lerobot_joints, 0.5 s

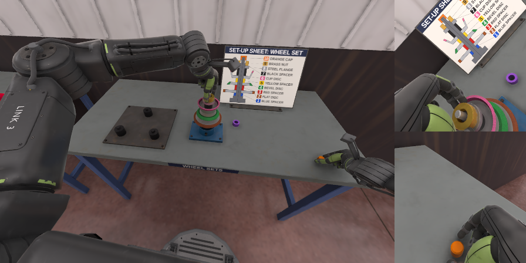R joints 57 80 -82 103 -150 43 -61, 508 -454 815, 40 30 -87, 59 -81 -1, 23, tips 15 21 124, 15 73 125, 7 44 74, -10 40 66, -21 39 59. L joints 105 24 -98 87 74 -66 54, 586 47 1016, 0 1 -100, -97 23 0, 36, tips 15 -21 125, 24 -72 126, 6 -72 126, -10 -40 66, -22 -39 59. Torso joints 376. Base. Camera 100 12 1344, 66 11 -74, 17 -99 0
{"right_j1.pos": 56.6, "right_j2.pos": 79.9, "right_j3.pos": -81.8, "right_j4.pos": 102.7, "right_j5.pos": -150.4, "right_j6.pos": 42.6, "right_j7.pos": -61.3, "right_grip.pos": 23, "right_thumb_x.pos": 15.0, "right_thumb_y.pos": 20.6, "right_thumb_z.pos": 124.4, "right_index_x.pos": 14.8, "right_index_y.pos": 72.6, "right_index_z.pos": 125.3, "right_middle_x.pos": 6.6, "right_middle_y.pos": 43.8, "right_middle_z.pos": 73.9, "right_ring_x.pos": -9.6, "right_ring_y.pos": 39.8, "right_ring_z.pos": 66.0, "right_little_x.pos": -21.3, "right_little_y.pos": 39.2, "right_little_z.pos": 59.2, "left_j1.pos": 105.2, "left_j2.pos": 24.4, "left_j3.pos": -97.8, "left_j4.pos": 86.6, "left_j5.pos": 74.4, "left_j6.pos": -66.2, "left_j7.pos": 54.5, "left_grip.pos": 38, "left_thumb_x.pos": 15.4, "left_thumb_y.pos": -20.8, "left_thumb_z.pos": 124.6, "left_index_x.pos": 24.2, "left_index_y.pos": -71.9, "left_index_z.pos": 125.9, "left_middle_x.pos": 6.2, "left_middle_y.pos": -71.9, "left_middle_z.pos": 126.2, "left_ring_x.pos": -10.0, "left_ring_y.pos": -39.9, "left_ring_z.pos": 65.9, "left_little_x.pos": -21.7, "left_little_y.pos": -38.8, "left_little_z.pos": 59.3, "t1.pos": 376.3, "forward.pos": 0.0, "left.pos": 0.0, "turn_left.pos": 0.0}

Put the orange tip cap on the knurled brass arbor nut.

{"right_j1.pos": 56.5, "right_j2.pos": 79.9, "right_j3.pos": -82.0, "right_j4.pos": 102.6, "right_j5.pos": -150.5, "right_j6.pos": 42.5, "right_j7.pos": -61.2, "right_grip.pos": 25, "right_thumb_x.pos": 14.3, "right_thumb_y.pos": 19.5, "right_thumb_z.pos": 124.5, "right_index_x.pos": 14.7, "right_index_y.pos": 73.4, "right_index_z.pos": 124.7, "right_middle_x.pos": 6.5, "right_middle_y.pos": 43.8, "right_middle_z.pos": 74.0, "right_ring_x.pos": -9.7, "right_ring_y.pos": 39.9, "right_ring_z.pos": 65.6, "right_little_x.pos": -20.9, "right_little_y.pos": 39.3, "right_little_z.pos": 59.0, "left_j1.pos": 105.2, "left_j2.pos": 24.4, "left_j3.pos": -97.8, "left_j4.pos": 86.7, "left_j5.pos": 74.4, "left_j6.pos": -66.2, "left_j7.pos": 54.5, "left_grip.pos": 19, "left_thumb_x.pos": 20.0, "left_thumb_y.pos": -63.5, "left_thumb_z.pos": 106.8, "left_index_x.pos": 21.0, "left_index_y.pos": -48.7, "left_index_z.pos": 118.6, "left_middle_x.pos": 5.4, "left_middle_y.pos": -49.7, "left_middle_z.pos": 116.6, "left_ring_x.pos": -10.0, "left_ring_y.pos": -39.9, "left_ring_z.pos": 61.8, "left_little_x.pos": -20.5, "left_little_y.pos": -40.0, "left_little_z.pos": 55.8, "t1.pos": 376.2, "forward.pos": 0.2, "left.pos": 0.0, "turn_left.pos": 0.0}
